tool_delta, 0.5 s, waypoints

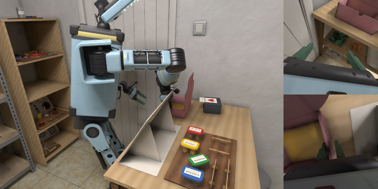R 174 566 1065, 24 97 -10, -43 1 -90, 26. L 3 601 1307, 81 57 -8, -10 0 -100, 110. Base. Camera 1418, -1 39 92, 100 3 0

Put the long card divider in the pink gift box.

R519494422499499495500 L500500500500500500500 B500500500
